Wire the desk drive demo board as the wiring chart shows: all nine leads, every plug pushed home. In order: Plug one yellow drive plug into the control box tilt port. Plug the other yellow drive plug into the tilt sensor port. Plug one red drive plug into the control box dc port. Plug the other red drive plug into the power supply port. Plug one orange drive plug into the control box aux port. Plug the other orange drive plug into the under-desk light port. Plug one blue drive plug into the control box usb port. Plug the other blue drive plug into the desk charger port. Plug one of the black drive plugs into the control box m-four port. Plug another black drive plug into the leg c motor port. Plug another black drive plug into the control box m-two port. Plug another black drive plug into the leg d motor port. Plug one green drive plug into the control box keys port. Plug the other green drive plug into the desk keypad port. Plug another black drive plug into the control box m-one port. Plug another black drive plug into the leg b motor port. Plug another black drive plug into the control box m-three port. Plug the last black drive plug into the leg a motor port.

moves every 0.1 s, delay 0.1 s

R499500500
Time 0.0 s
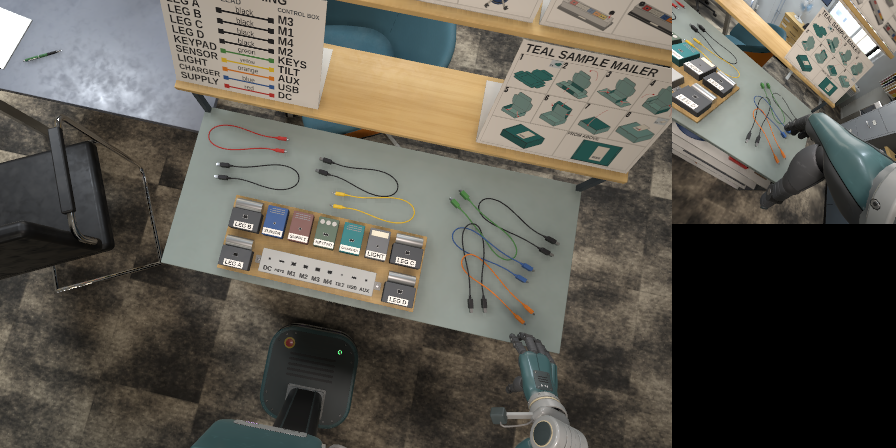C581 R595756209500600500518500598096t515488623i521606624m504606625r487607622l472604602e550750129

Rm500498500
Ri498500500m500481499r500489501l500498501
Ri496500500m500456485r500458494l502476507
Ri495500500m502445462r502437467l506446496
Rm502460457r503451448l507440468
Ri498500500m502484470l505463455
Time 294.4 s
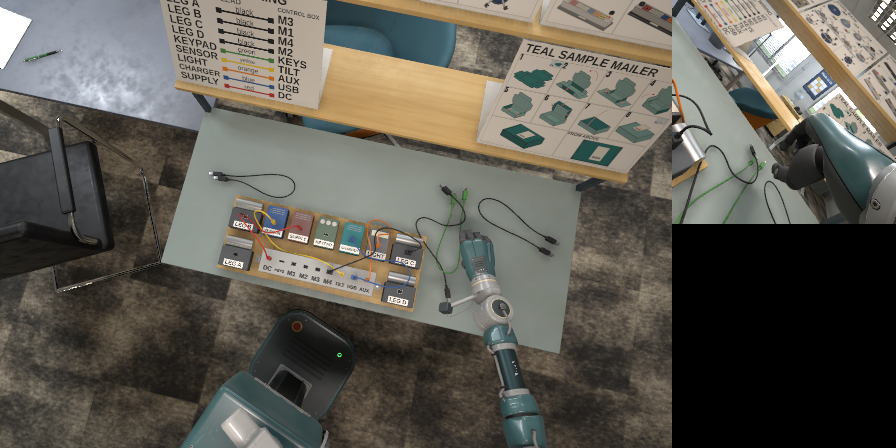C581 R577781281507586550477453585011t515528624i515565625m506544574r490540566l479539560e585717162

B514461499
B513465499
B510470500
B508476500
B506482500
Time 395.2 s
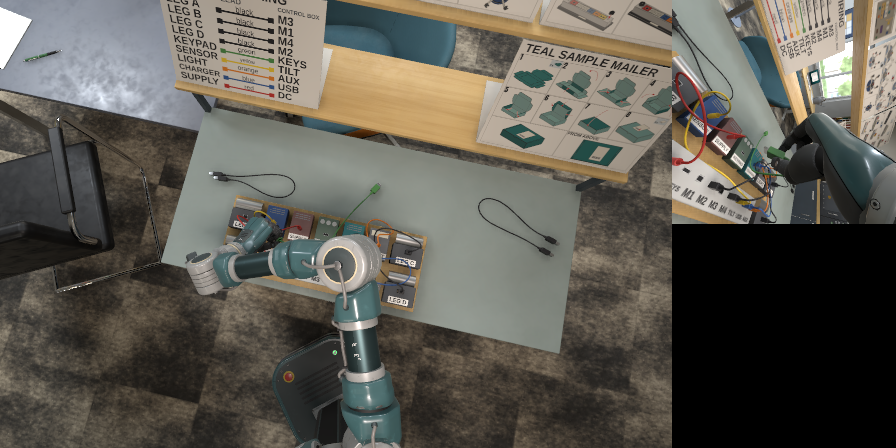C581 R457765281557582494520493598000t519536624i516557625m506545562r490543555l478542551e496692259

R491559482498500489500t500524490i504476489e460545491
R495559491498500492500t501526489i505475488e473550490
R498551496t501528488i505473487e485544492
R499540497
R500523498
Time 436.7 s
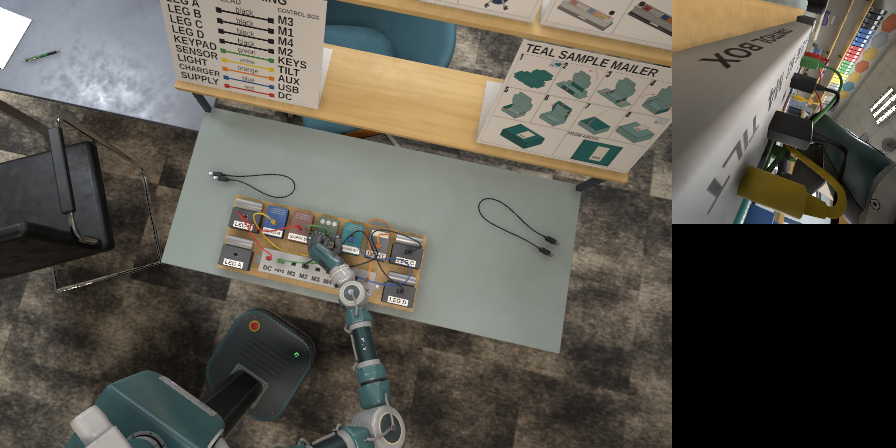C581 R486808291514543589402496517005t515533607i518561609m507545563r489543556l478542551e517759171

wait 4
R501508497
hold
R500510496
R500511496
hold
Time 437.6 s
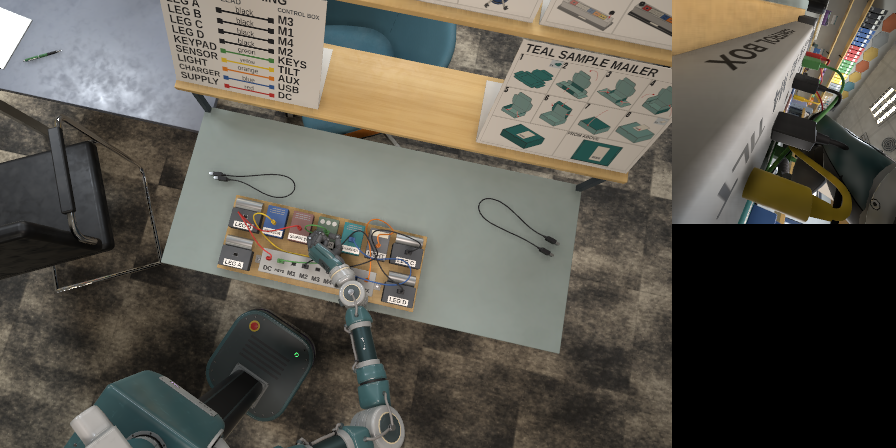C581 R486809291514543589402496518005t515533607i518561609m507545563r489543556l478542551e516759171

hold
hold
hold
hold
R501509497
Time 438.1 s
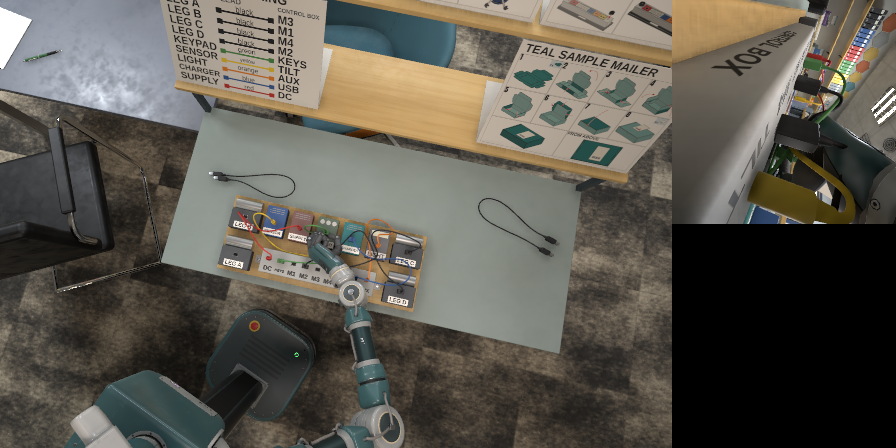C581 R486810291514544589402496517005t514533607i518561609m507545563r489543556l478542551e516759171

hold
R500510497
R500511497
R500512497
hold
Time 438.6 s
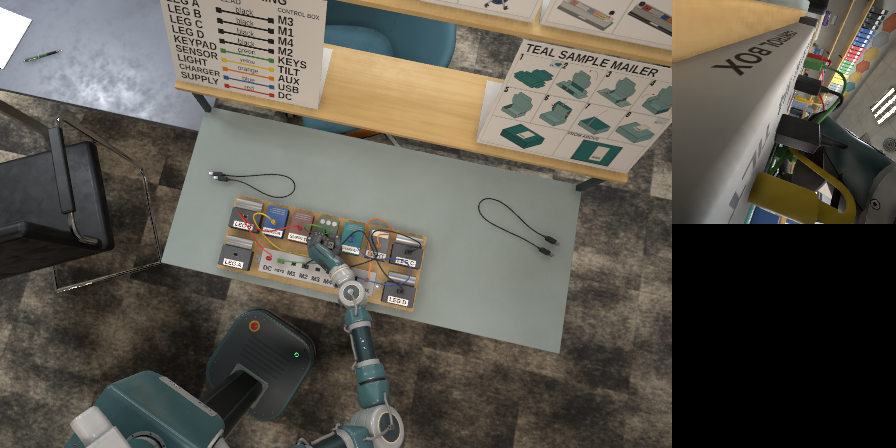C581 R486810291514544589402496517005t514533607i518561609m507545563r489543556l478542551e516759171

hold
hold
Rt507524484i506474481
hold
R501510496
R502511496
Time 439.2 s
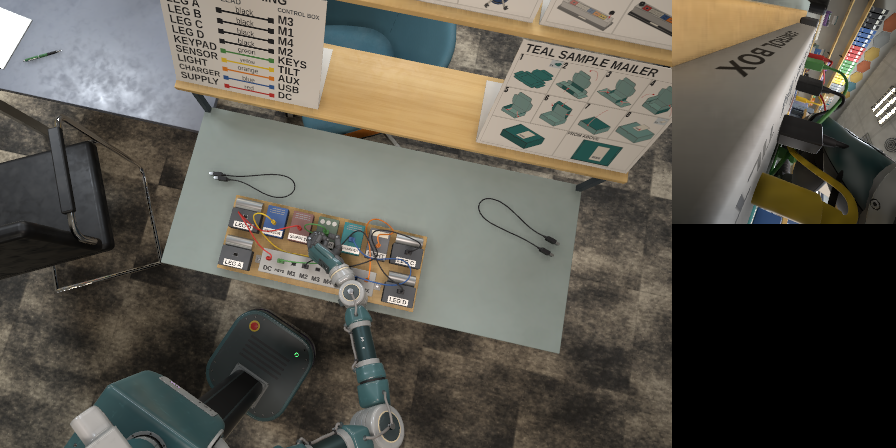C581 R486810291514544589402496517005t514533607i518561609m507545563r489543556l478542551e516759171

R503512496
R503513496
hold
R503513496
hold
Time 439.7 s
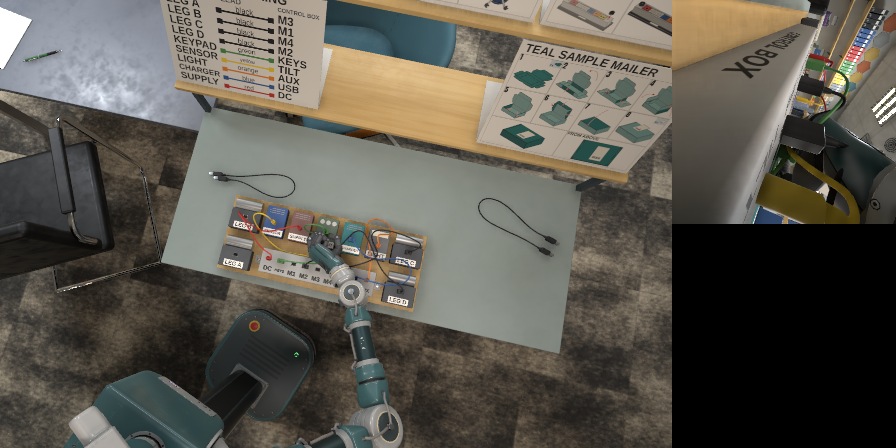C581 R486811291514544589402496517005t514533606i518561610m507545563r489543556l478542551e516760171

hold
hold
hold
R500504498501500500500t506524485
R498499499t505518489i505479485m500499502r500499502l500499501
R497498500501500500500t504506497i502493493m500499507r501498506l501498505
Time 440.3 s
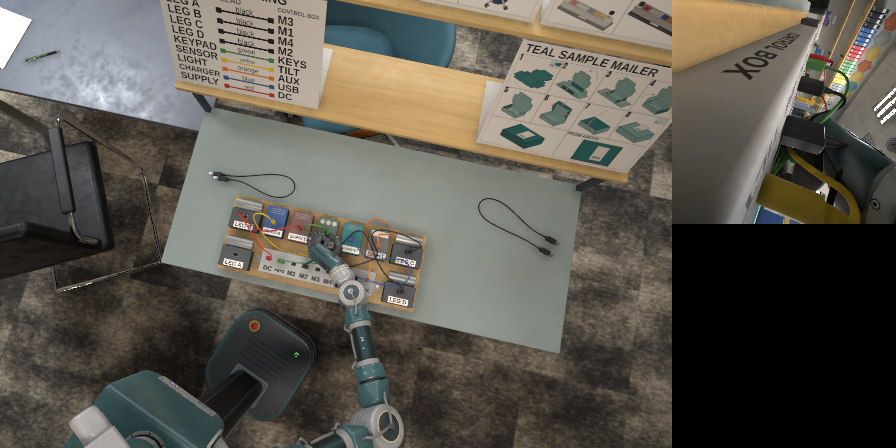C581 R486811291514545588402497517005t515533606i518561610m507545563r489543556l478542551e517759172

Rt502495500i500504497
R497496500t501493501i499507498m500500506r500498507l501499507
R497493501502500500500t501492502i499507500m500500506
R498491502t500496500
R498492502502500499500t500499499i500501500r500500502
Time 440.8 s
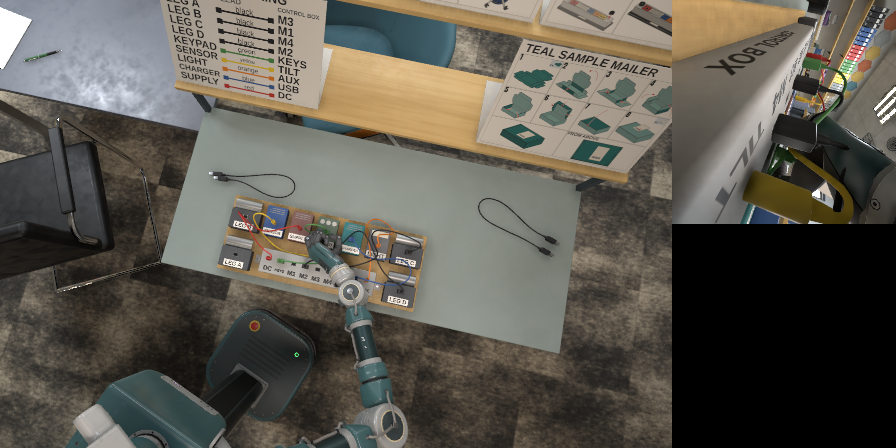C581 R486809291514545588402496518014t517527607i517567607m507544572r490540564l479539558e518758172

R499494501t500501499i500499500
hold
hold
hold
Rt500502500i500498500
Rt500505500i501495500
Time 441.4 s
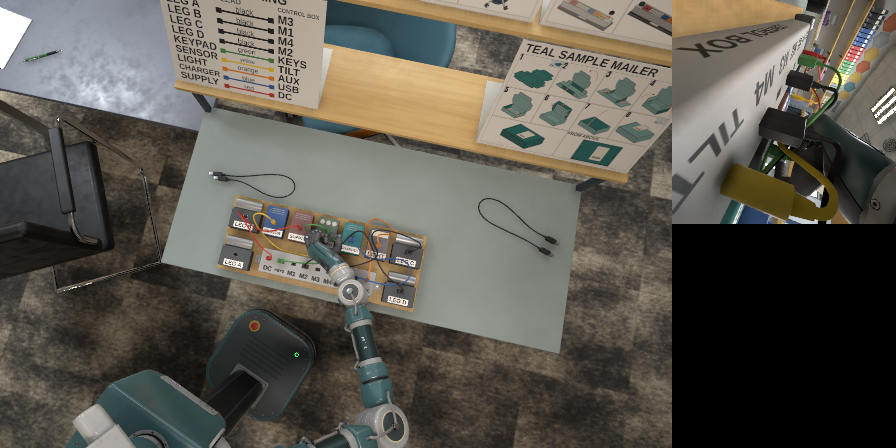C581 R486807292514544589402497517014t517526606i517567607m507544574r490540566l479539559e518757172

hold
Ri501495500
Rt500502500i500495501
Rt500497500
Rt500502498i500496498m500500499r500500499
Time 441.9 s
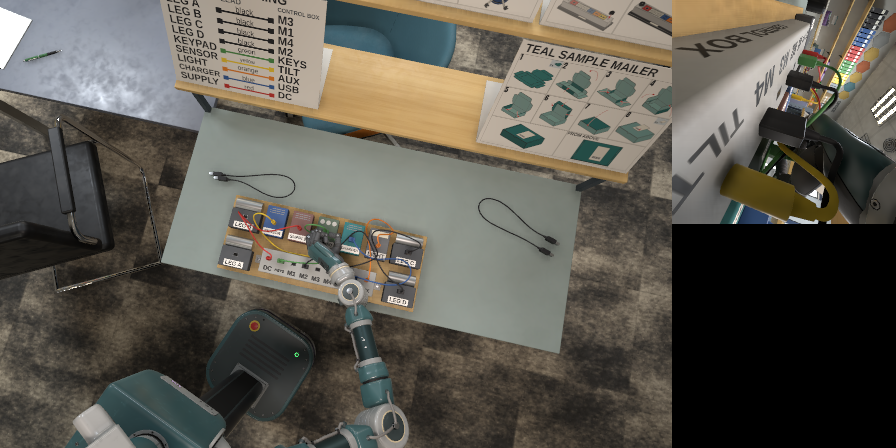C581 R486807292514544589402497517007t517531607i518561608m507544574r490540566l479539559e518757172

Rt501513493i502489492m500500497r500500497l500500498
Rt502522488i504482487
Rt503523487i505480486m500500497r500500497l501500497
Rt503525485i505477484m500500497r500500497
Rm500500497r500500497l501501498
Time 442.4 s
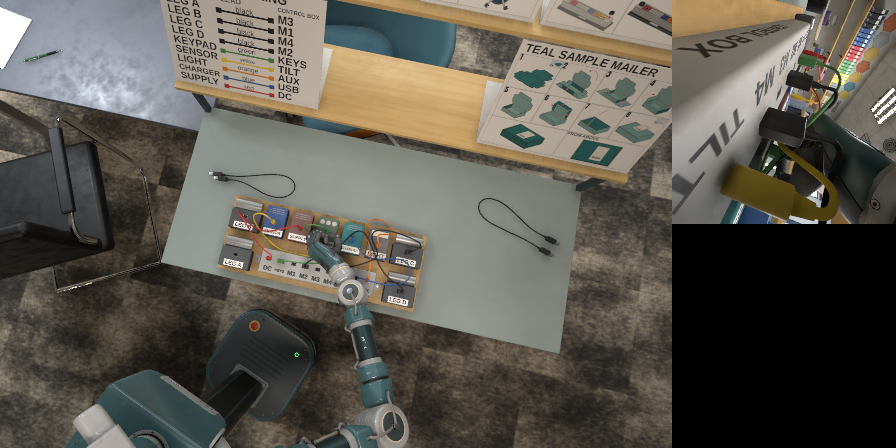C581 R486807292514544589402497518005t517532606i518560608m507544571r490540563l479539557e518757172

Rm500500497r500500497l500500498
R498500500m500500497r500500497l500500498
hold
Rm500500497r500501498l500501498
R498498501
R498495501m500500497r500501498l500501498
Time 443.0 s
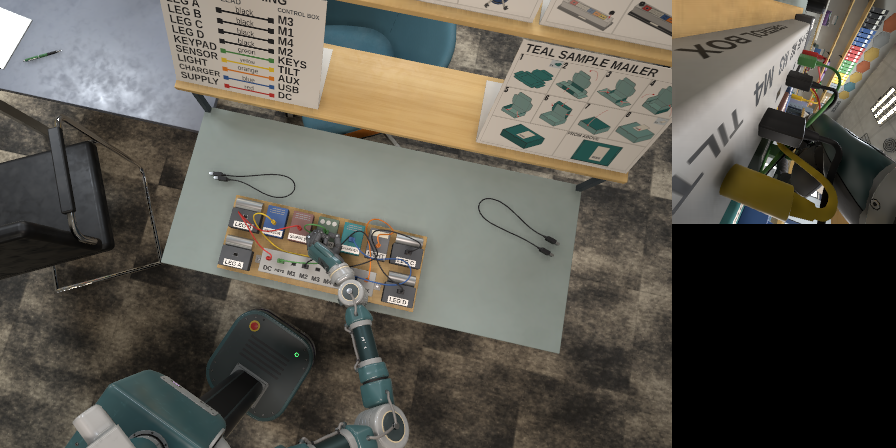C581 R486807292514544589402497517005t517532607i519561608m507544566r490540558l479540553e518757172

R498492501
R498488502
R499482501i505476482m500501499r499502499l500501499
R499477500
R500483499
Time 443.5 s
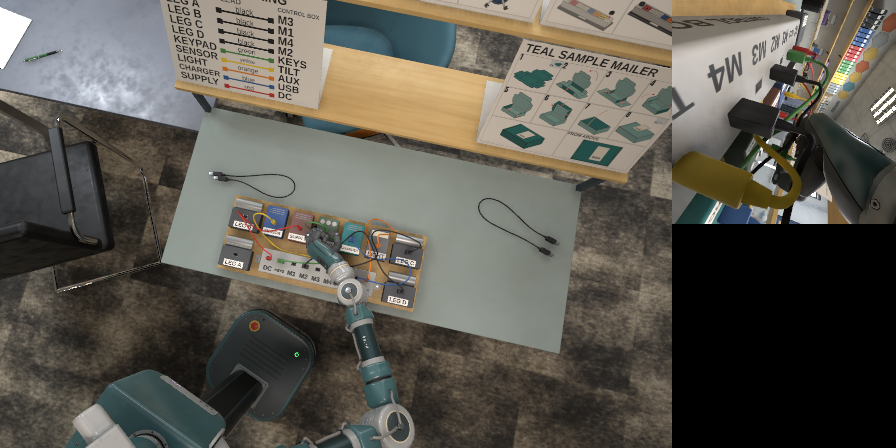C581 R485801293514543589402497517005t518532607i518560608m507545563r490542556l478542551e521753173

hold
hold
hold
R498481500
R498461501
R497447504
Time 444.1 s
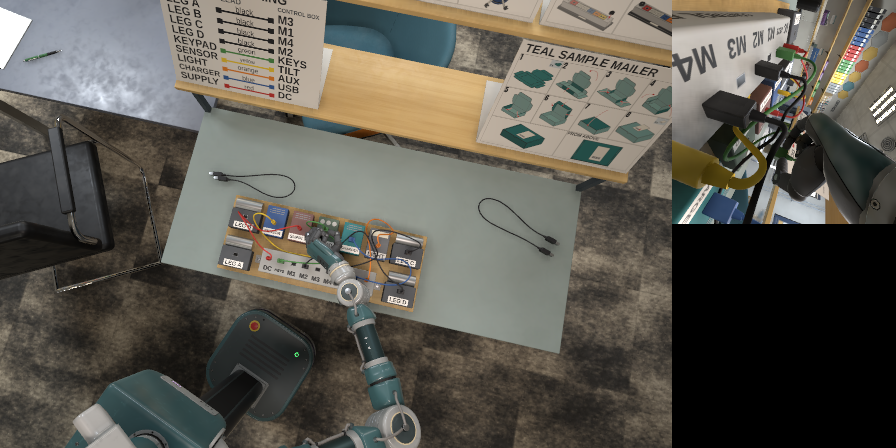C581 R485796292514544589402497517005t518532607i518560608m507545562r490542556l478542551e524747173

R494445505
R490443509
R488445512
R484446516
R483447518
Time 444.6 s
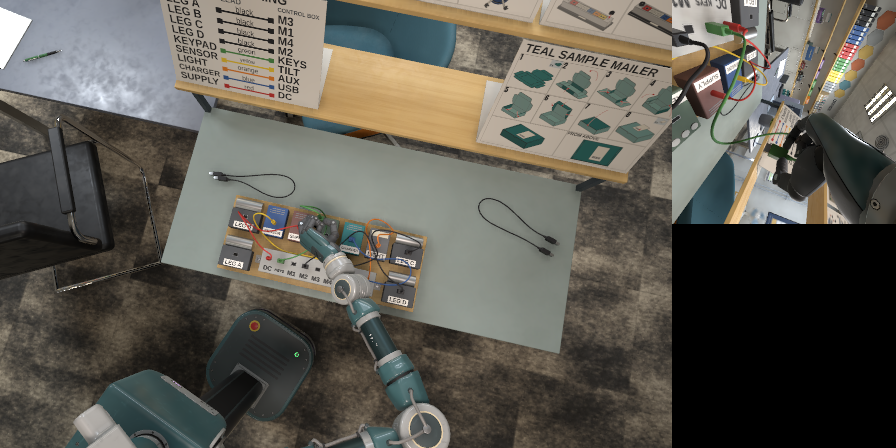C581 R483771295515544589402496518005t518532607i518560608m507545562r490542556l478542551e533718182

R482447519
R481448519
R481448519
R482449519
R483452518
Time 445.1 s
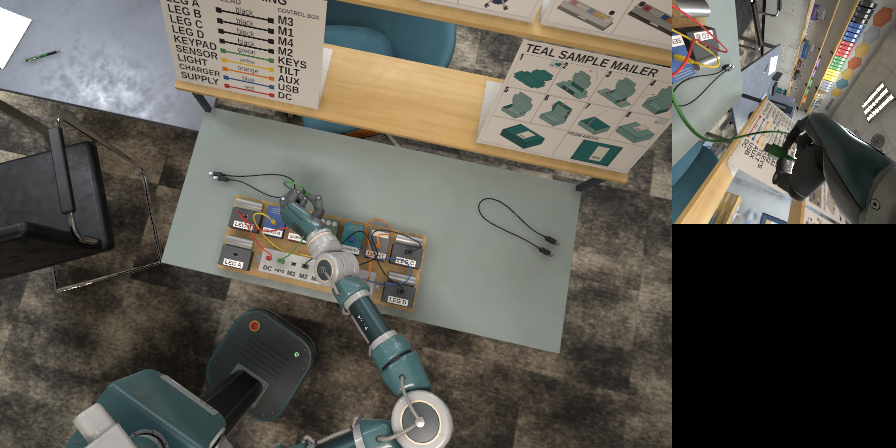C581 R474741306514544589402496518005t518532607i518560608m507545562r490543556l478542551e529689194

R485461516
R489490510
R494520505
R497541503
R497547503501500500500
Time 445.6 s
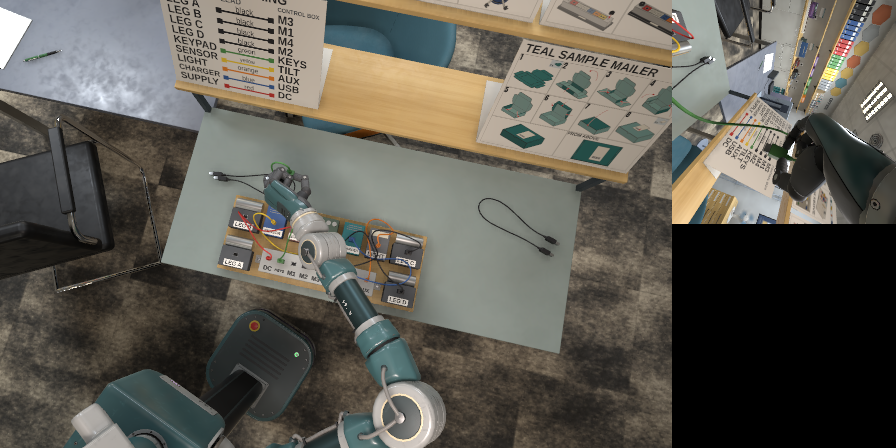C581 R468731313514544589402497518005t518532607i518560608m507545562r490543556l478542551e523679201

R496549502
R496548501
R500547497
R503547493
R508545488
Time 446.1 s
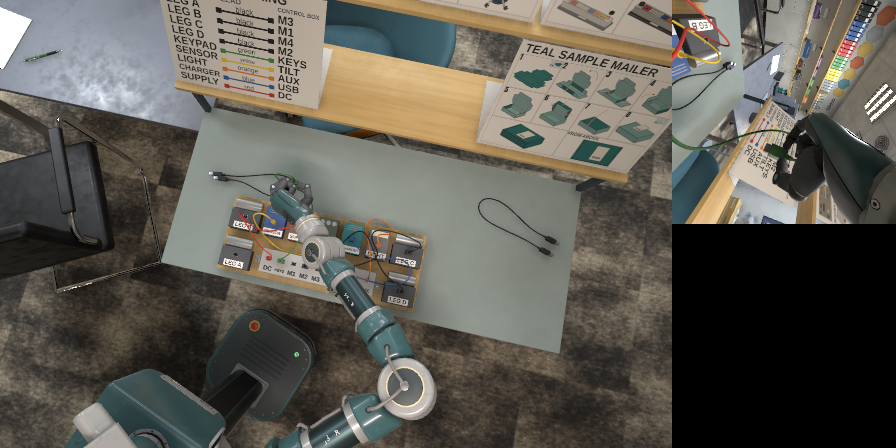C581 R468756314514543589402496518005t518532607i518560608m507545562r490543556l478542551e525701205

R512543483
R515540478
R517537476
R518535474
R519534474e497549457
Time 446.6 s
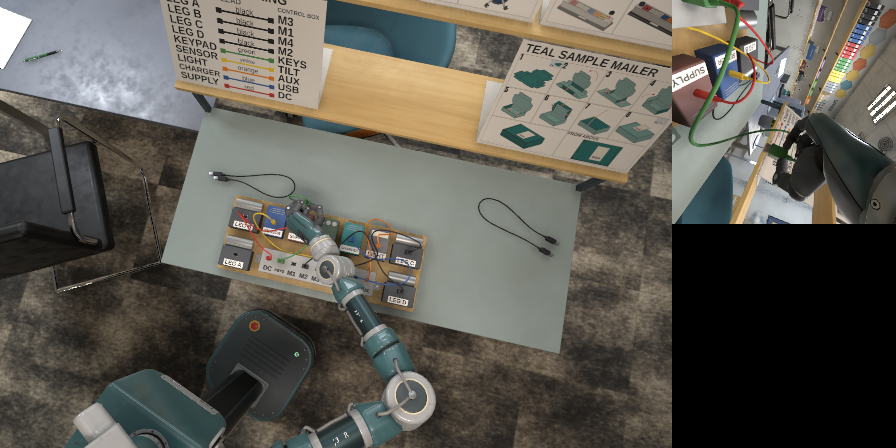C581 R475778305514543589402496518005t518532607i518560608m507545562r490543556l478542551e528726192

R520532475e492548458
R519531477
R511529484
R504526492
R499515498
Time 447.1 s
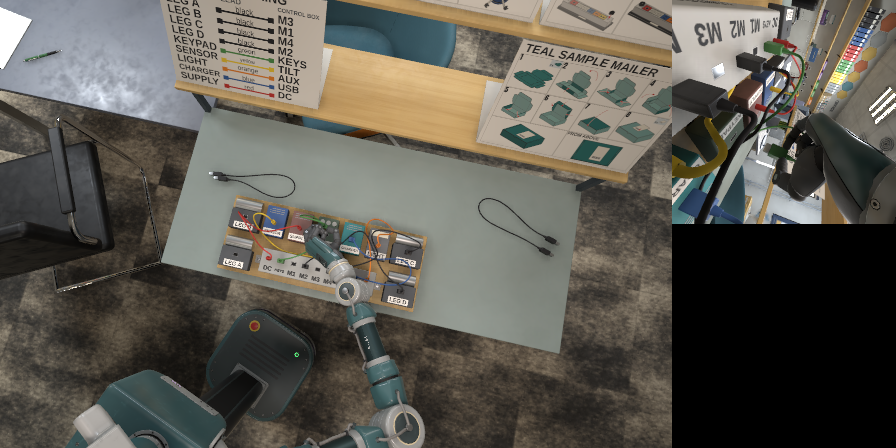C581 R485795293514543589402497517005t518532607i518560608m507545562r490543556l478542551e524748173

hold
R499499500
hold
R500499499
R504500498499500500500
R509501496
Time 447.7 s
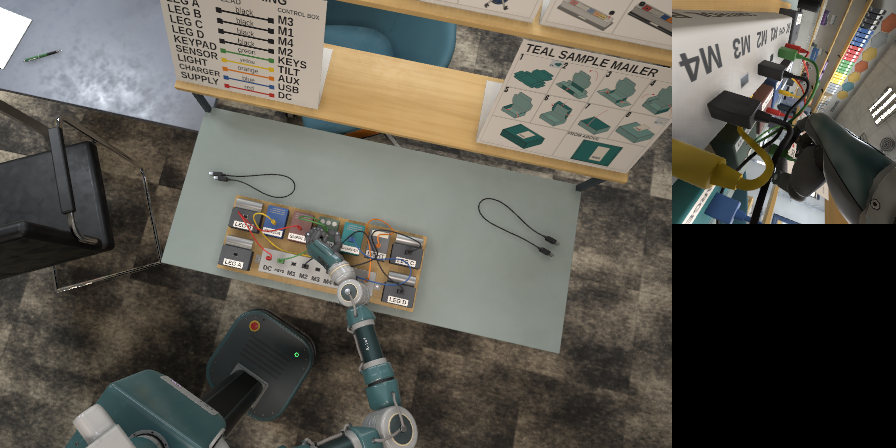C581 R486799292514543589402497517005t518532607i518560608m507545562r490543556l478542551e522752172

R511504496
R509509496
R504512498
R499513499
R492508501
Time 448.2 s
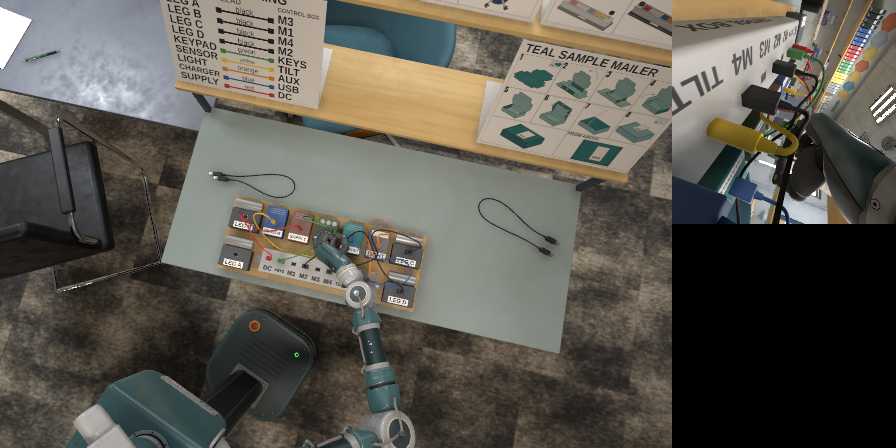C581 R491802291514544589402497517005t518532607i518560608m507545562r490543556l478542551e521754169

R487504502t503525483r500501500
R483500504
R482499503
R487499502
R495499500
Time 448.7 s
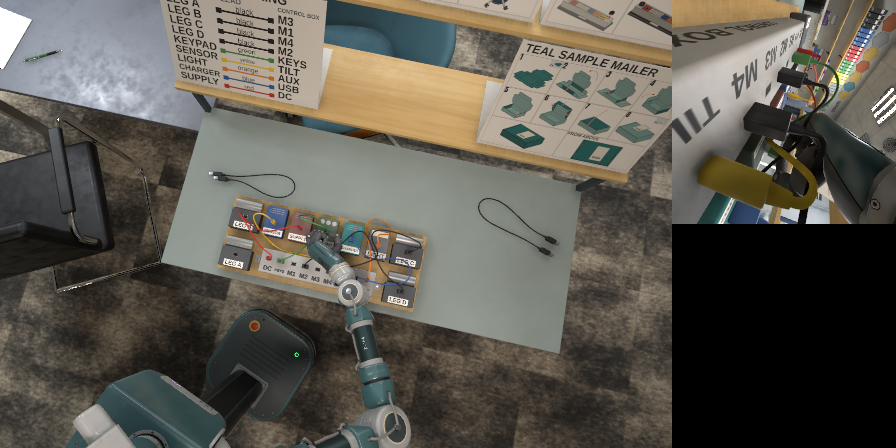C581 R485805292514544589402497517005t518532607i518560608m507545562r490543556l478542551e519756172

R502499499
R505499498
R504500498
hold
hold
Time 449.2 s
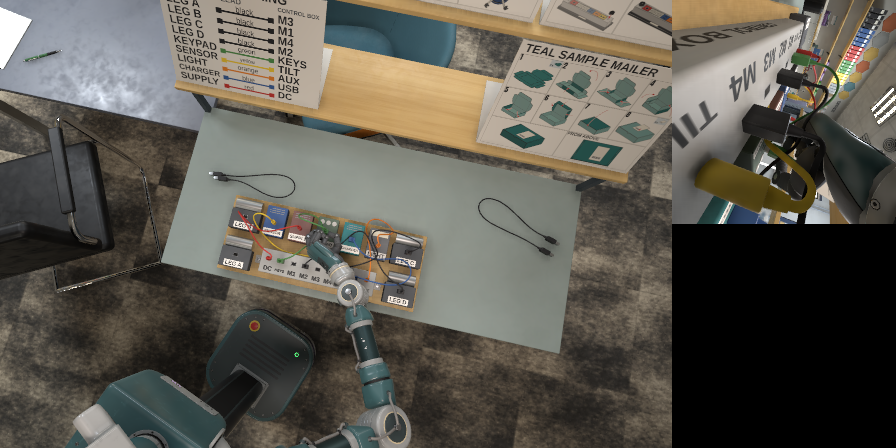C581 R486805292514544589402497517005t518532607i518560608m507545562r490543556l478542551e519756171

hold
R499500500500502500500
R499501500500504500500
R499502499
R499503499
R498504498
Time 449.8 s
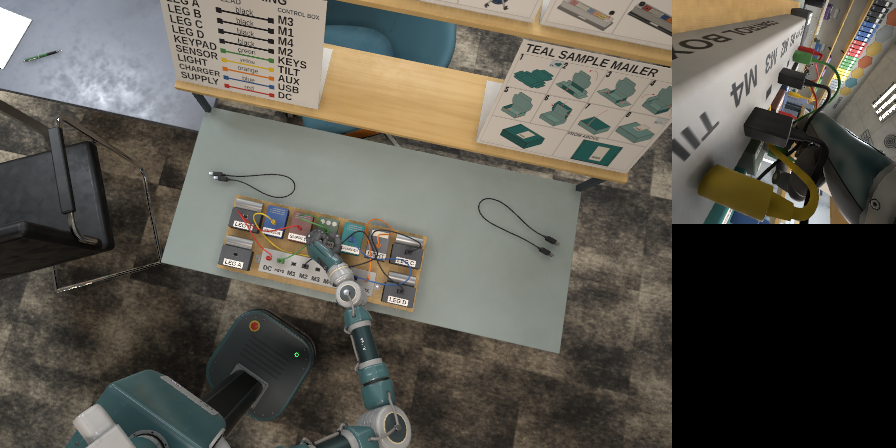C581 R486805292517544588402496521005t518532607i518560608m507545562r490543556l478542551e519756171

R497504498
hold
R498503499
hold
hold
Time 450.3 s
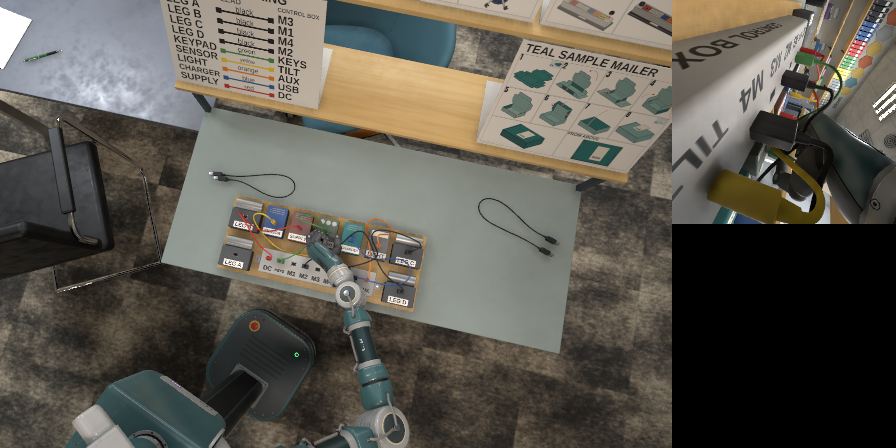C581 R486806292517544588402496521005t518532607i518561608m507545562r490543556l478542551e518757171

R498503497
hold
R499505496
R500505497
R500507497
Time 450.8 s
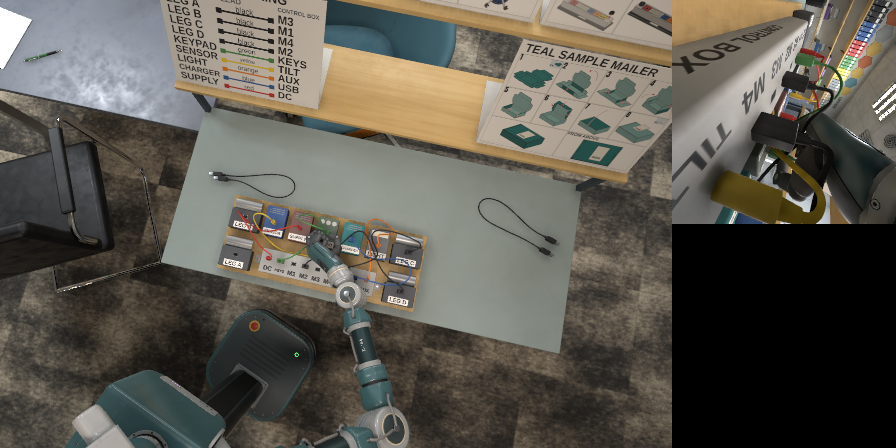C581 R486806291517543588402496521005t517532607i518561608m507545562r490543556l478542551e518757170

R500507497
R500507497
hold
hold
hold
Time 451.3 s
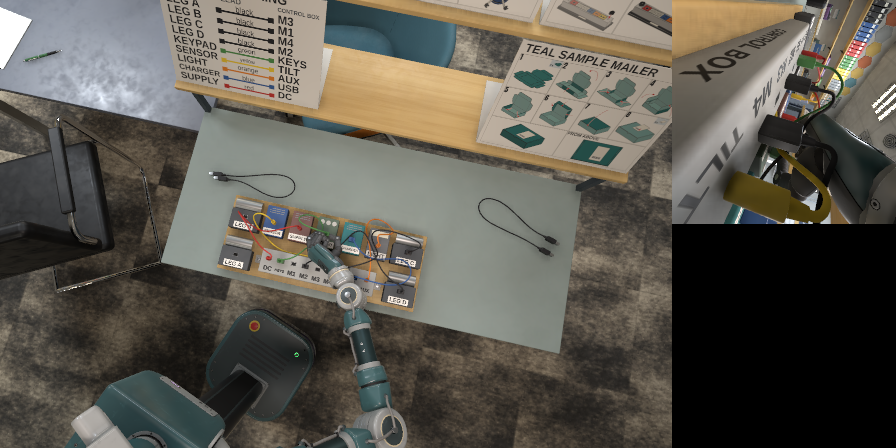C581 R486807290517543588402496521005t517532607i518561608m507545562r490543556l478542551e518758170

hold
hold
hold
hold
hold
hold
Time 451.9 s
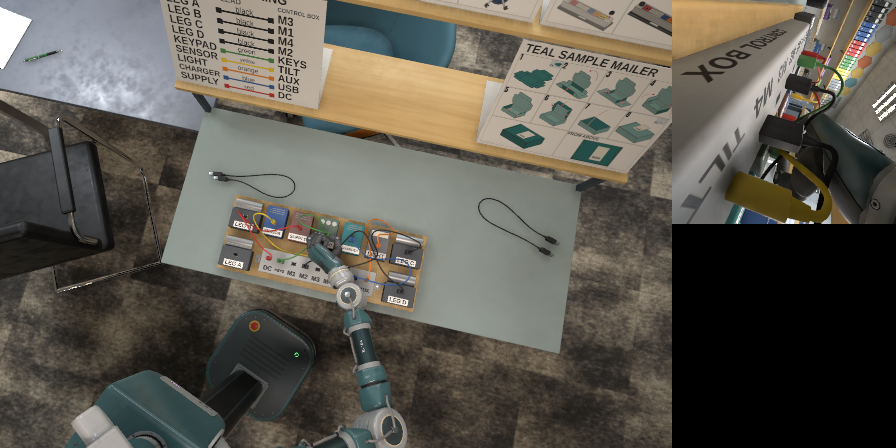C581 R486807290517544588402496521005t517533607i518561608m507545562r490543556l478542551e518758170

hold
R500505499499501499500
R501507499498501500500
R501508499498500500500
R501510499497500500500
R502511499
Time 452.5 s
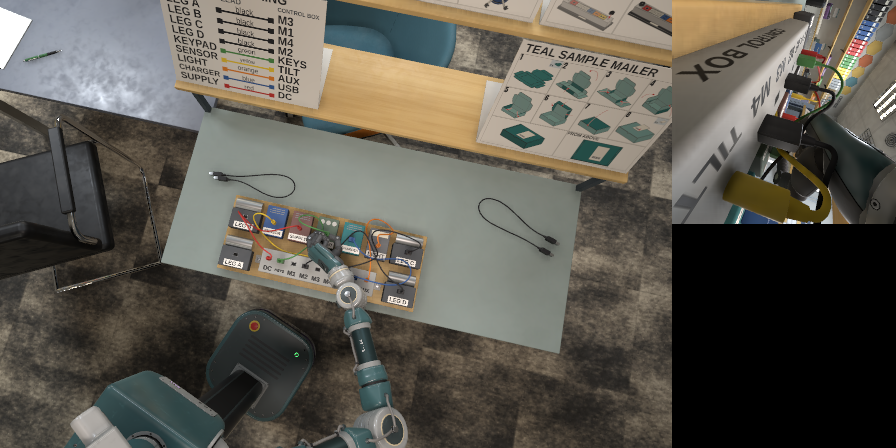C581 R486807291517545588402496521005t517533607i518561608m507545562r490543556l478542551e518757170

R502510499
R502510498
hold
R503509499
hold
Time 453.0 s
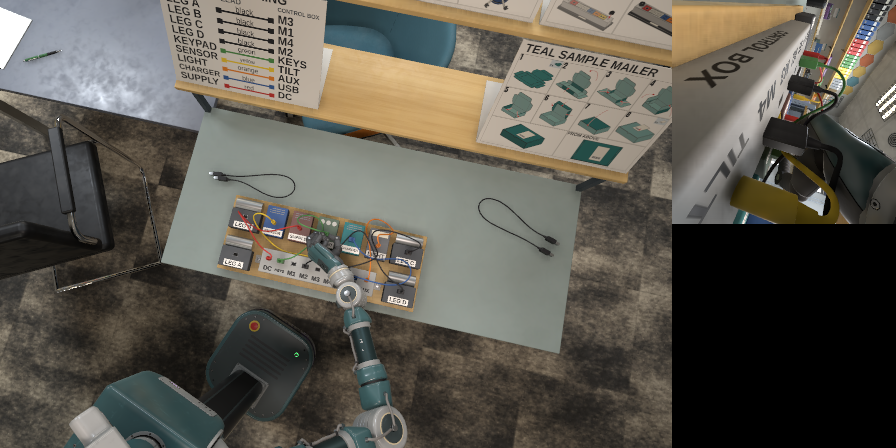C581 R486809291517546587402496521005t515534606i518562609m507545562r490543556l478542551e518757171

hold
R500503499t506523486i506474482
R498499500500500500500t505517491i504480487m500499503r500499502l500499501
R497498501t503505497i501493495m500498507r500499503l501498505
R497497499t502496500i499503498m499500508r500498508l501497506
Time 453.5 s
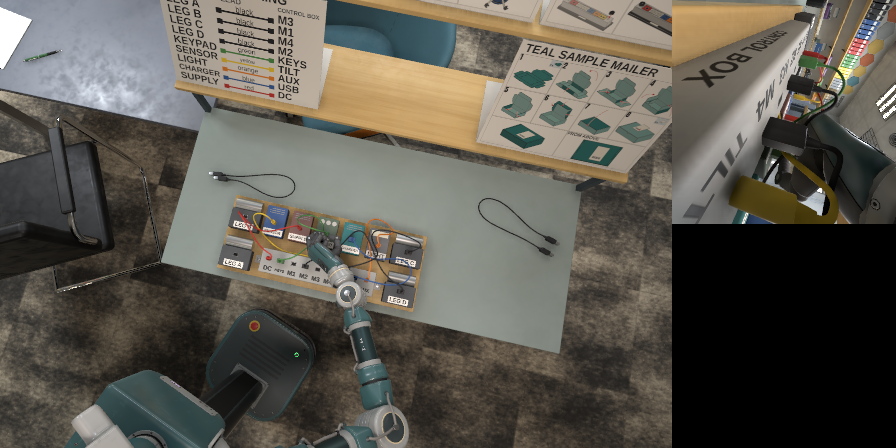C581 R486809291517547587402495521004t515534606i519562609m507544564r490543557l478541551e518757171

R497497495t502494502i499505499m499501507r500498507l501499506
R496496490500500500500t501493502i499505500m500500506
R494495483497500500500t501497500r500500502l500500502
R493492478494500501500t500500499r500500502l500500502
R492489472490499502500i500499500
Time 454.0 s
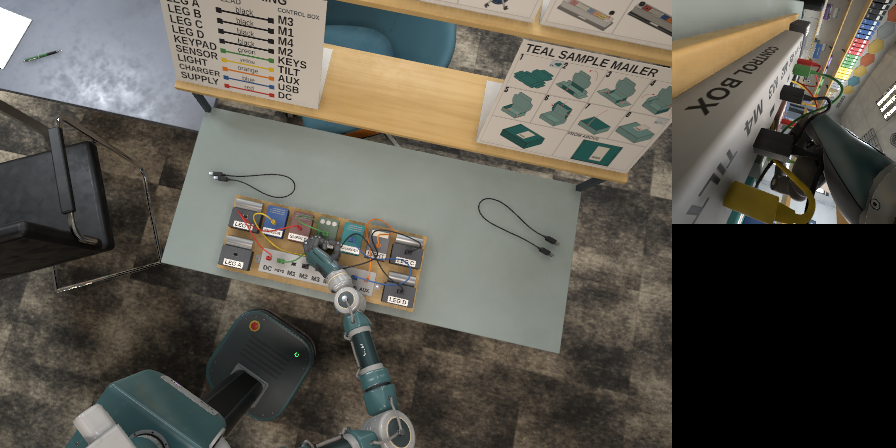C581 R485807286517549586402496521013t518527607i517567608m506543574r490541565l479539559e521754169

R490487468486499503500i500499500
R491484467484500503500
R492484468483500503500
R494481472482500503500
R495475477481500504500
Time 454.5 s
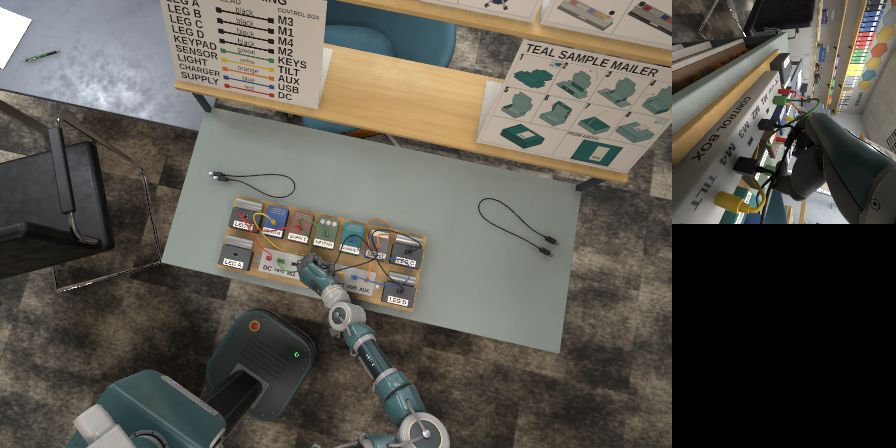C581 R481801269513570571403496522012t517528606i517566608m507543575r490540566l478539560e534724174

R493468484485500502500
R487464492
R487472497
R493487499
hold
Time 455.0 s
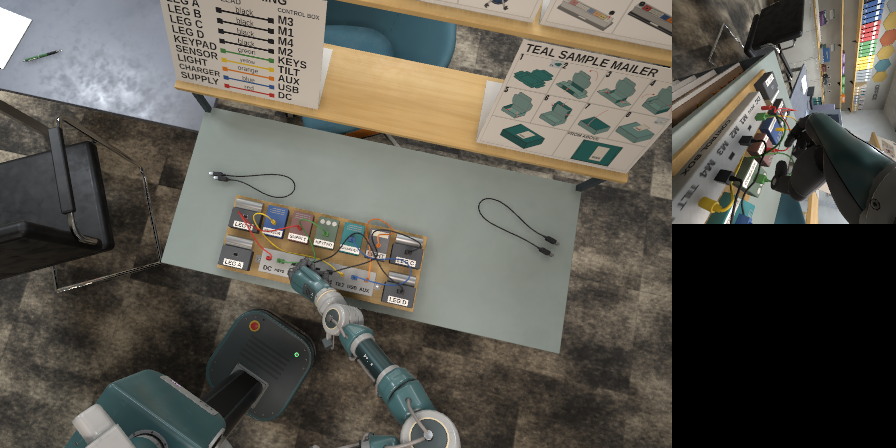C581 R477787263511580559403496523012t517528606i517566608m507543575r490540566l478539560e534695183

R499500500
hold
R498500500500500500500t500499502i499502503
R498500500t501492510i498510512
Rt500478517i497525517
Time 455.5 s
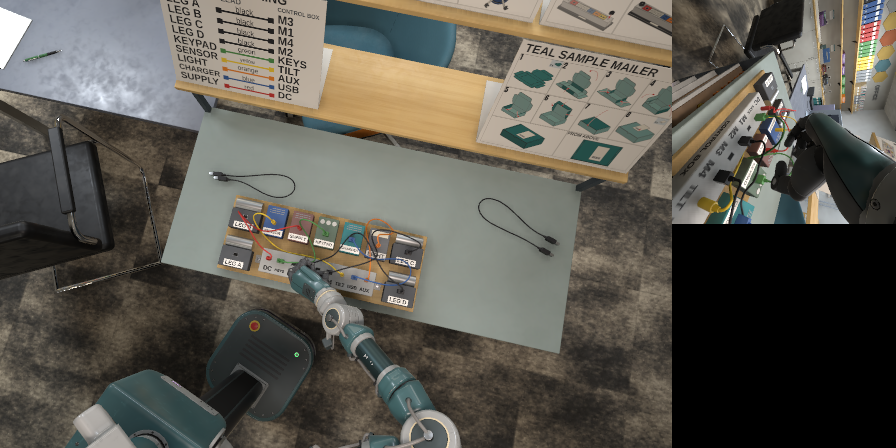C581 R477786263511581558403496523014t517527608i517568610m507543575r490540566l478539560e533694183

Rt499468514i499533511
Rt500470506i501526503
Rt498482500i501513498
hold
Rt498498499
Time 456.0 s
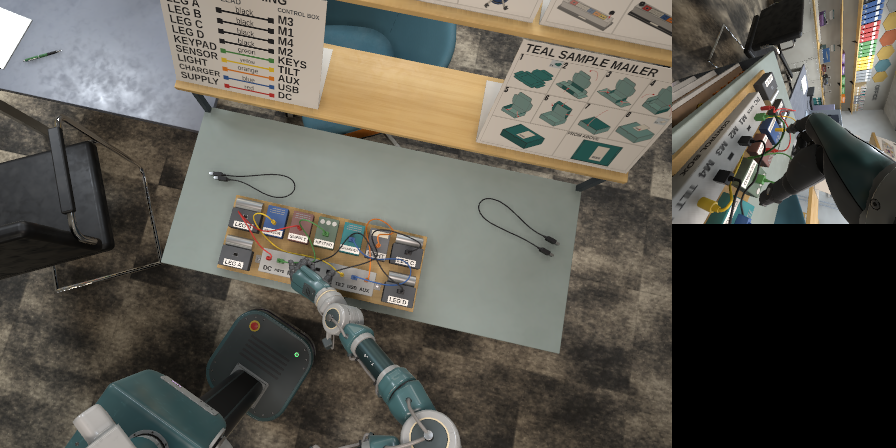C581 R477786263511581558403496523069t517490624i515604624m507543575r490540566l478539560e534694183

Rt499500500i500499500
R495494508499501500500t500505501i500494500
R489485521498502500500t500511501i500490500
R484483533493509501500t500515501i500491500
R482488536486518503500t500512500i500490500
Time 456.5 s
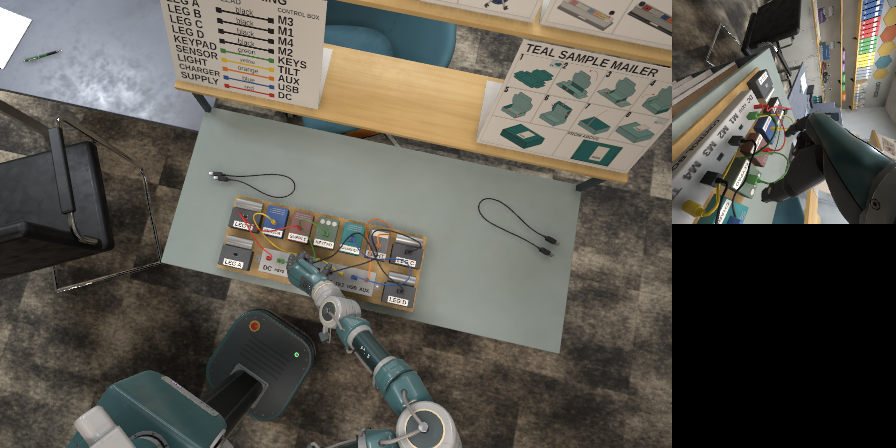C581 R475783268512582556403496525056t515497624i515593625m507543575r490540566l478539560e532691188

R484494534482524505500t500511500i500488500
R487497529482526507500t500512500i500489500
R491498521486521506500t500512500i500489500
R495498512491513504500t500510500i500488500
R498499505495508503500t500509500i500487500
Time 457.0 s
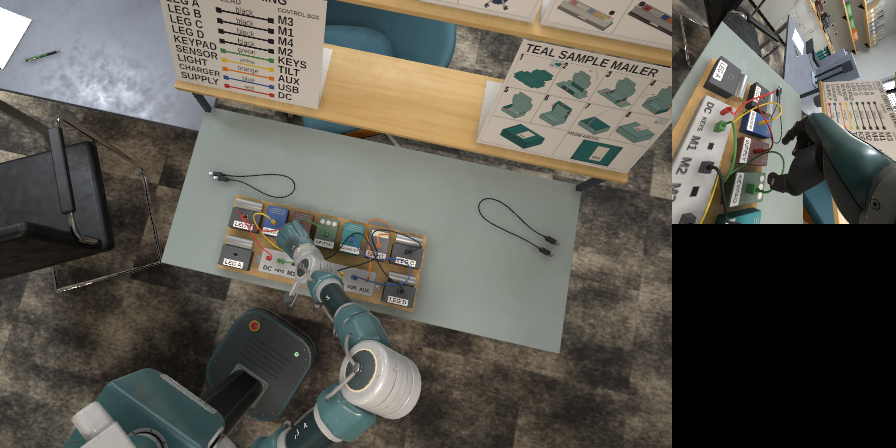C581 R469781283518595524420500560029t515516625i515576626m507543575r490540566l478539560e510672214

R498499504497506503500t500509500i500494500e496502505
R497499505497506502500t500503500e497502504
R496500505496505502500t501511497i502486496m500500498r500500498l501500499e495501505
R496500505496505502500t500502500i500498500m499500500r500500499l501500500e494500506
R496499505497506503500t500504499i500496499e495500505
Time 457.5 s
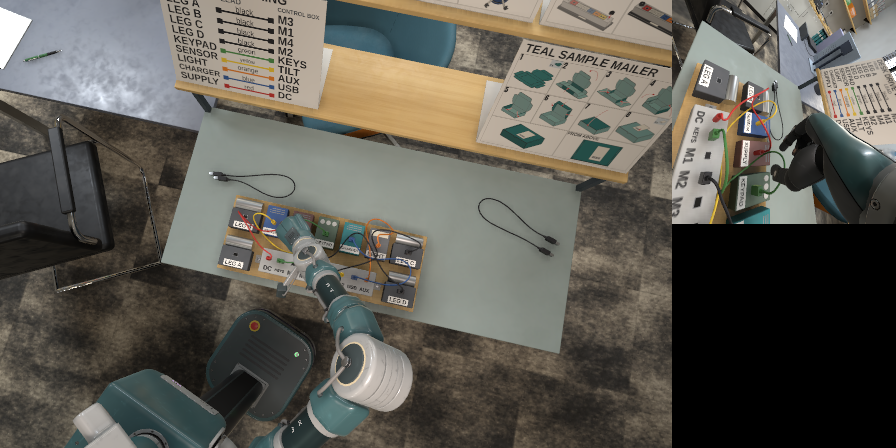C581 R468781285516598515427501569009t516528623i516560624m507543574r490540565l479539559e506671217

R496499504497506503500t501516496i502486495m500500498r500500498l500500498e495500505
R497500504497506503500t499499500i499502500m501500500r500500501l500499500e495501505
R497500505496506503500t499496502i498508502m500500501l500500501e494501505
R497500505496506503500l500500501e498504504
R496499506496507503500e506510500
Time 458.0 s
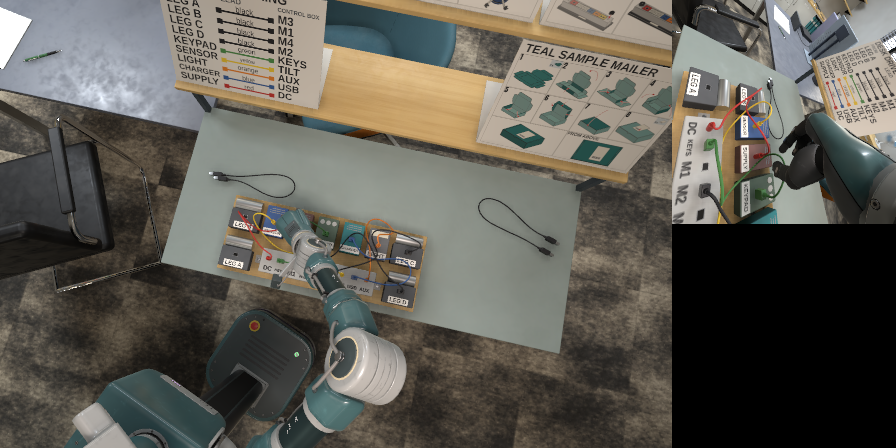C581 R467781287512599508434502576008t515529624i515563625m506543574r490540566l479539560e504671219

R496499505496507504500e513516497
R496500504496507504500i500501500e514518496
R498500504497506503500e511515497
R496500504497506503500e508514499
R496499506496508505500e509517499
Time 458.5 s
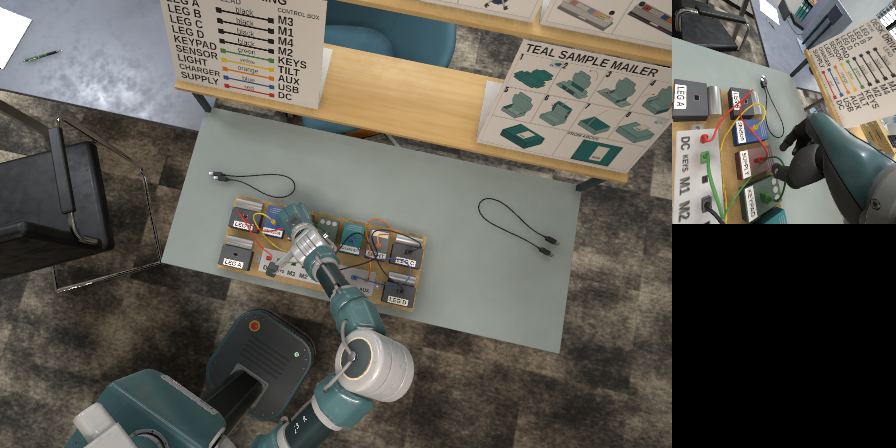C581 R466781290506600501444503583011t515528625i515565625m506543575r490540566l479539560e508677218

R494500512493515509500e513528498
R494500518491521514500e516539497
R494500521491525517500e511538500
R494501522492526519500
R492501522493527519500
